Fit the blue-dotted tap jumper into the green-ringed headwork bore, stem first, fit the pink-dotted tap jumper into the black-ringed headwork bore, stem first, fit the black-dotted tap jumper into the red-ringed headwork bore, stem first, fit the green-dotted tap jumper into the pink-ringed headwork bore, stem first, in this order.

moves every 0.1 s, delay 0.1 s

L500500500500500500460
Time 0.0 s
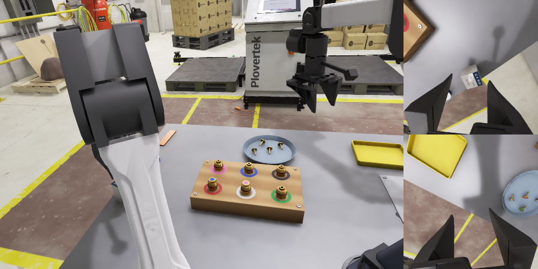C530 R585590432499600499409498458075 L453592369501600501410502457075

L510498501501504501460
L526496503503512501460
L545493504504520503500
L564490503504527504500
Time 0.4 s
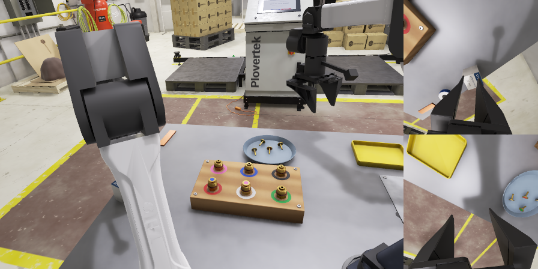C530 R585590432499600499409498458075 L457593369502600500407502463029

L574486504506531505500
L577486505507532505500
L573486507508530504500
L567484511509527504500
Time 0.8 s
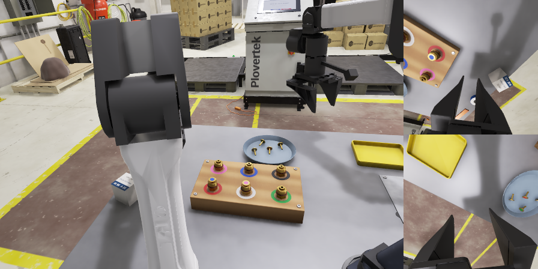C530 R585590432499600499409498458075 L482590371501600502400501494029

L555488509505523503500
L542495503500518503500
L526498501498512503500
L512503497495507504500
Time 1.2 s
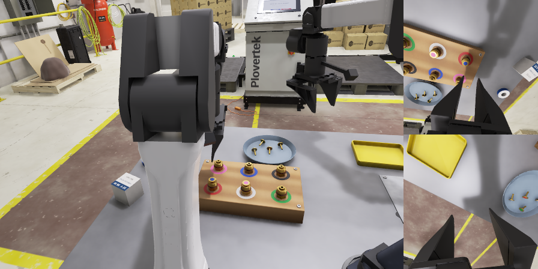C530 R585590432499600499409498458075 L498588372501600507401500515029

L502507495
hold
hold
hold
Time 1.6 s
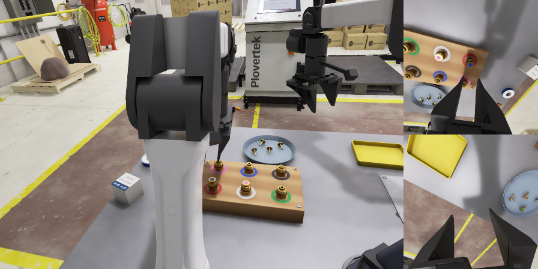C530 R585590432499600499409498458075 L499589371500600503401499516029

L499502500498501501500
L501506500502497496500
L502511500505493490500
L502516497505492489500
L501516495504492490500
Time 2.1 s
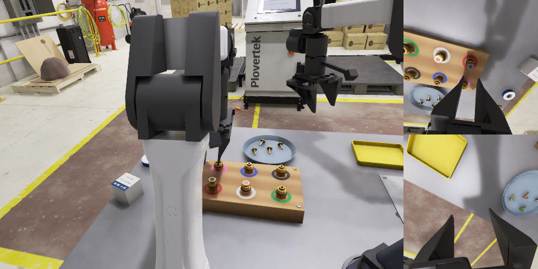C530 R585590432499600499409498458075 L499593369503600501401503514029

L502515501502494493500
L503518504500496496500
L503518505498497497500
L502517503
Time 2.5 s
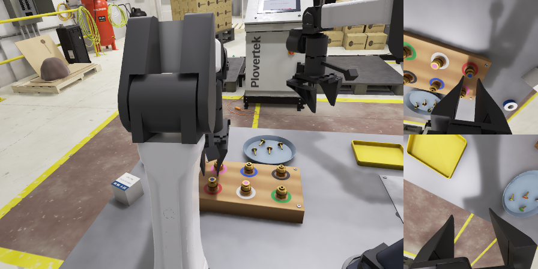C530 R585590432499600499409498458075 L499596369507600501401506510029

L502516502
L501514501
hold
hold
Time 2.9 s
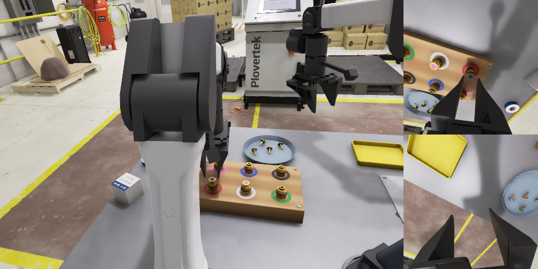C530 R585590432499600499409498458075 L499598369507600500401507510029

hold
L501511503498498499500
L502513505498498500500
L502515506497498500500
L502516506
L502513506498498500500
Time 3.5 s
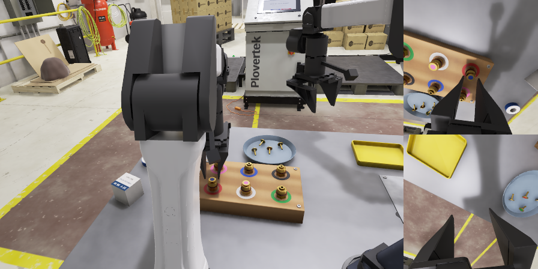C530 R585590432499600499409498458075 L499600369507600498401507510029

L502509506
hold
hold
L501497504502499499500
L501491502504500499500
L501489502
hold
hold
L501489502
L501488502
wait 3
L501488503505500499495
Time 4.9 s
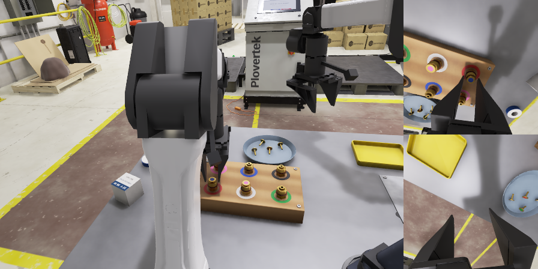C530 R585590432499600499409498458075 L499601369506600497401507510029

hold
L501488503505500499495
hold
L500489502504500499495
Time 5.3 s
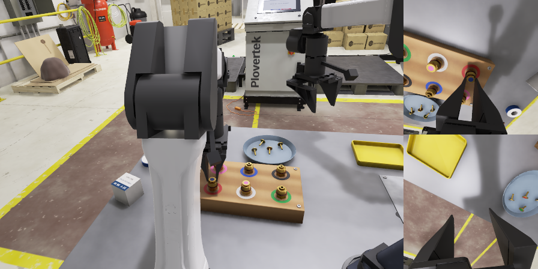C530 R585590432499600499409498458075 L499600369507600498401507510019

hold
L500490502504500499495
hold
L501490502504500499495
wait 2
L500477497502500500500
L500465493500500500500
L505456494502502500500
L513453496504505499500
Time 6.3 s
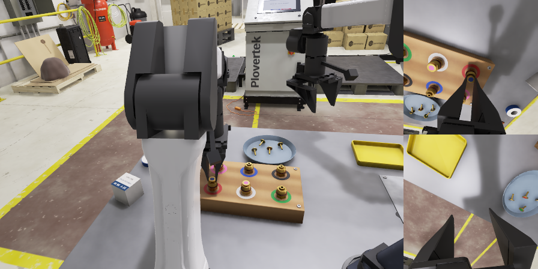C530 R585590432499600499409498458075 L499598369506600497401507510016

L530461491504510498500
L547473485503517497500
L561489478499522498500
L566500475496525499500
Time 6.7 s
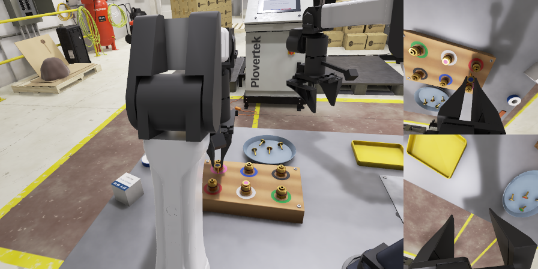C530 R585590432499600499409498458075 L507590368507600500402507520016

L566502476496525500500
L562502479497525500500
L553503482497521500500
L543503485498518499500
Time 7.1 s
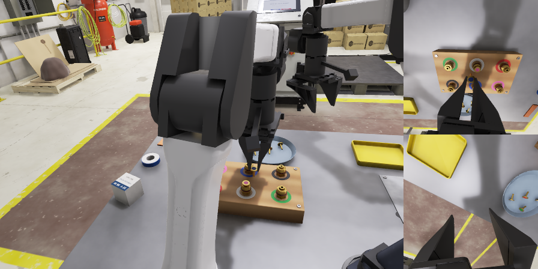C530 R585590432499600499409498458075 L527590362507600497411508544016

L533503493500513498500
L526505500502509497500
L519508504501506498500
L514512505500504499500
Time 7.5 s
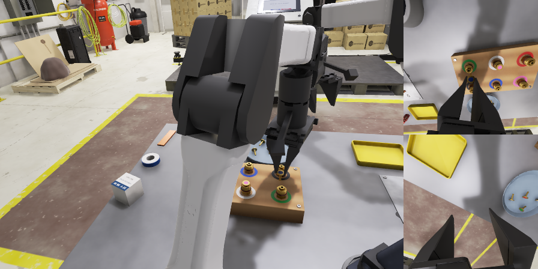C530 R585590432499600499409498458075 L536590359508600497417508555016

L511513506499503500500
L510513506
hold
hold
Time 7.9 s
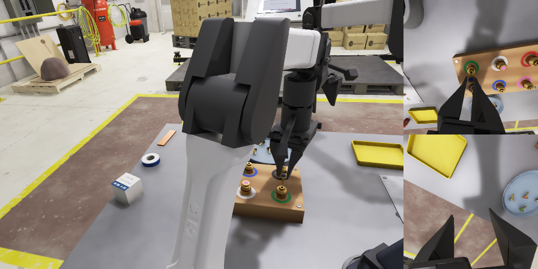C530 R585590432499600499409498458075 L537593359506600495417508556016

hold
hold
L506502506502504498500
L503499507503504497500
L503499507504504497500
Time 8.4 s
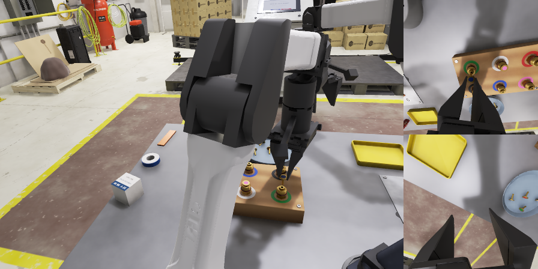C530 R585590432499600499409498458075 L537593359506600496418508556016

hold
hold
hold
hold
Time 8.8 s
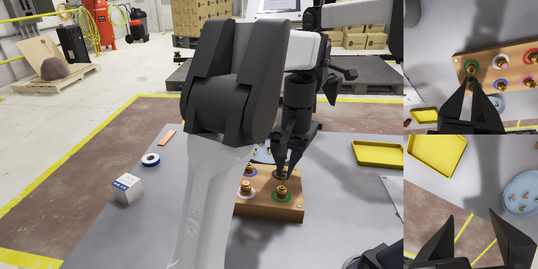C530 R585590432499600499409498458075 L537593360507600497419508558016

hold
L498497498500502500500
L495496494498502501500
L494496493
hold
L495496494498502501500
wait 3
L497496495498501501500
L497496495498500501500
hold
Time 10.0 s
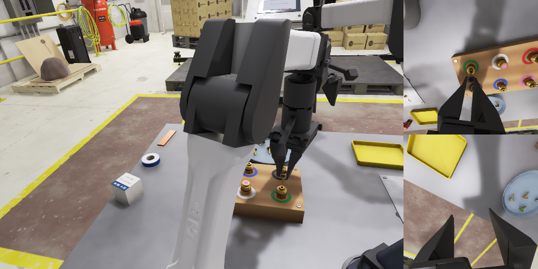C530 R585590432499600499409498458075 L536593359506600496419508558016

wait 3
L502498501501500499500
L505499505503500498500
L505499506
L504499506503500498500
hold
L504499505
hold
hold
L504499505503500498500
L505499505
hold
hold
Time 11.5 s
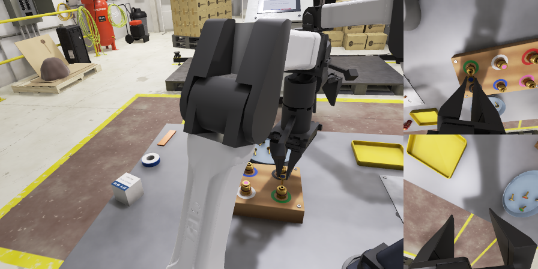C530 R585590432499600499409498458075 L537593360506600496419508558016

hold
L502504502500500500500
L500509499497500502500
L500512498496500502500
L500514498496500503500
L500516498495500503500
L500516498495500503500
L500515499
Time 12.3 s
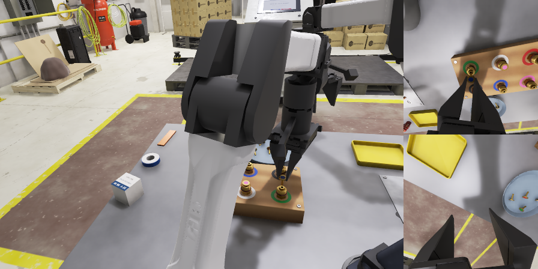C530 R585590432499600499409498458075 L537595359505600494419508558016

L500513499496500502500
L500512499
hold
hold
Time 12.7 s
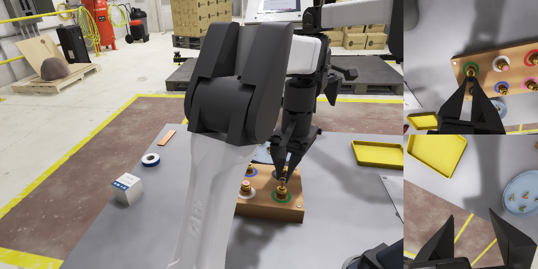C530 R585590432499600499409498458075 L537596360505600493419508558016

L498510495495500503500
L496508492494500504500
hold
L496508494
L501509500497500502500
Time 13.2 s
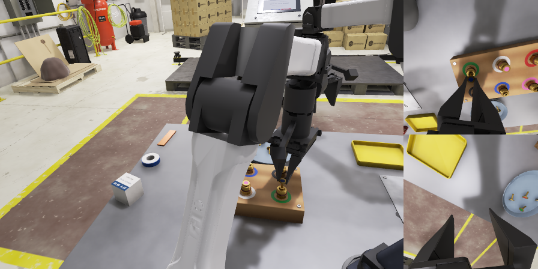C530 R585590432499600499409498458075 L537596359504600492419508558016

L504511506500500500500
L505511506
L504509504500500500500
hold
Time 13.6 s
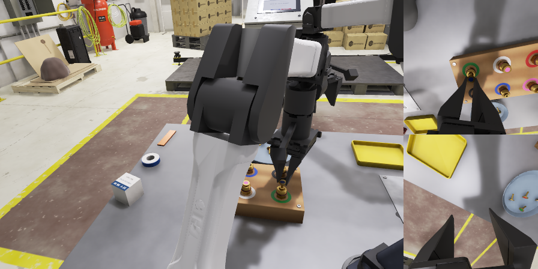C530 R585590432499600499409498458075 L537597360504600492419508558016

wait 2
L504504504503500497508
L505502505507500495500
L504504503
L502503501
L502498502
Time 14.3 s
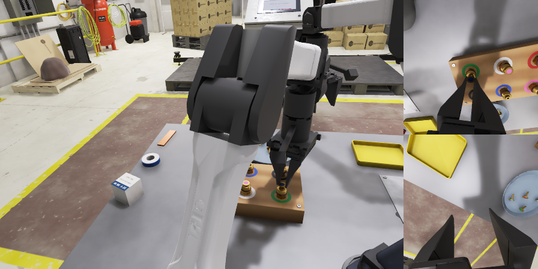C530 R585590432499600499409498458075 L537600359505600493419508558016

hold
hold
L502495501503500498512
hold
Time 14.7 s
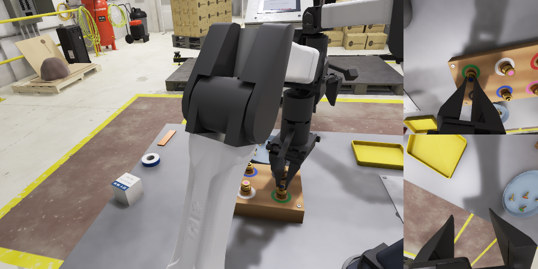C530 R585590432499600499409498458075 L537600359506600495419508558016

hold
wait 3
L499480502503499498500
L493467503504497498500
L481463506507492497500
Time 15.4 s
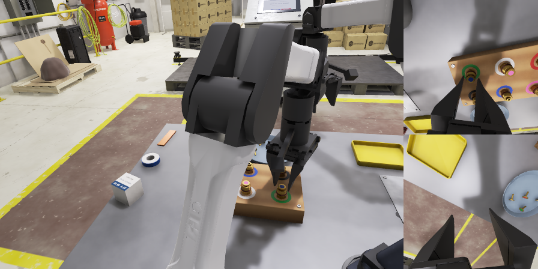C530 R585590432499600499409498458075 L536600360506600495419508558028

L469464510511486496500
L458470516516481494500
L452479519518479493500
L458491519517481494500
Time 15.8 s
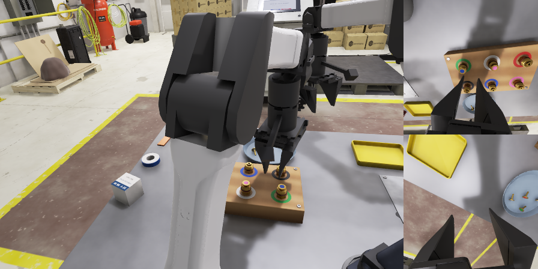C530 R585590432499600499409498458075 L527591362511599506412507547028

L468497519516485494500
L480504514512490496500
L488510508507494498500
L494517505502496500500
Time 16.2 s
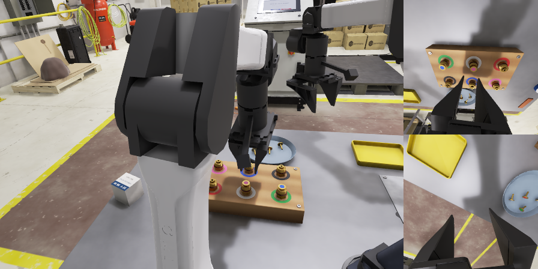C530 R585590432499600499409498458075 L518592364513598515407506537028

L497523504498497502500
L497522504497497502500
L497521504496497502500
hold
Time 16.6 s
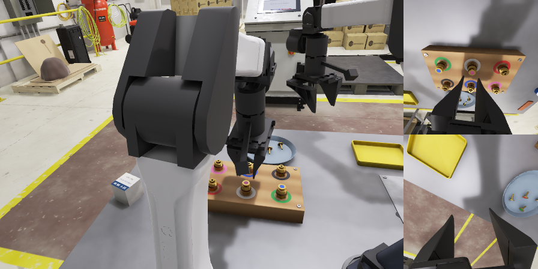C530 R585590432499600499409498458075 L518596364512598514407506537028

L496515503
hold
hold
L499512505499499502500
L501515507
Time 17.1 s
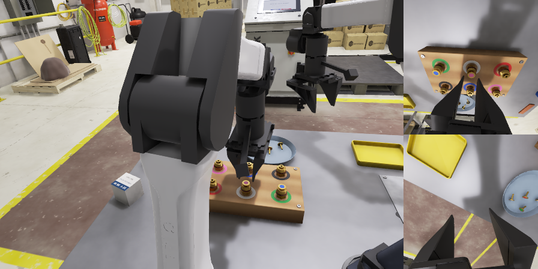C530 R585590432499600499409498458075 L518597364511599513407506537028

L501517508498500503500
L500516507
L500512507
L499508507
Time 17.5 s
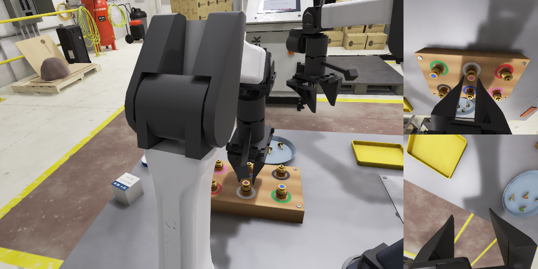C530 R585590432499600499409498458075 L518600365510599510407506537028

hold
hold
hold
L499506505500499502495
hold
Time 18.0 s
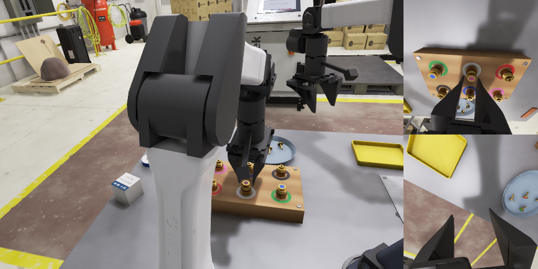C530 R585590432499600499409498458075 L518600365510599510407506537028

L499506505500499502495
hold
L499505505501500502495
hold
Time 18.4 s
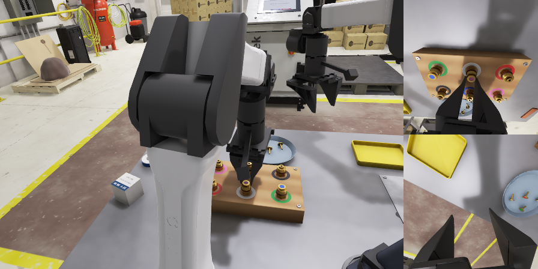C530 R585590432499600499409498458075 L518601365510599510407505537016

L500505505500500501495
hold
L499505505500499501495
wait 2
L499483499500500500500
L499464495
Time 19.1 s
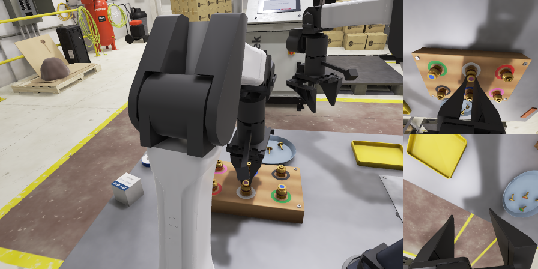C530 R585590432499600499409498458075 L518601365510599510407505537016

L506462496497501501500
L516469501495503502500
L532481511496506502500
L546496517495509502500
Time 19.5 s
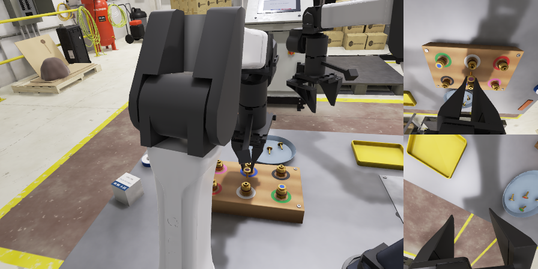C530 R585590432499600499409498458075 L522590368511599512408506539016

L553507522495511502500
L552508524497510502500
L542506521499509501500
L529506515499508501500
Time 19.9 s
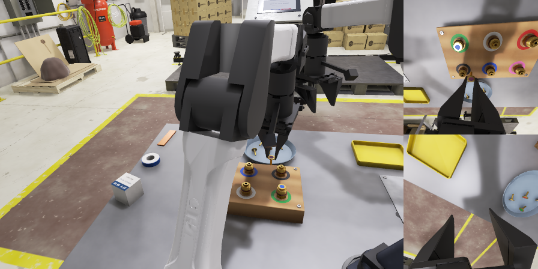C530 R585590432499600499409498458075 L538591377513599511413506549016

L515509505497506503500
L505512499495505504500
L501514496494504504500
L500514495
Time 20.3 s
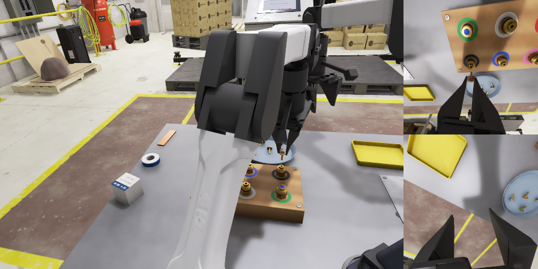C530 R585590432499600499409498458075 L541592379512599510415506552016

hold
L501508497
L501507497497502502500
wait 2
L501503499498498501500
L501499500499495499500
L501498500500494499500
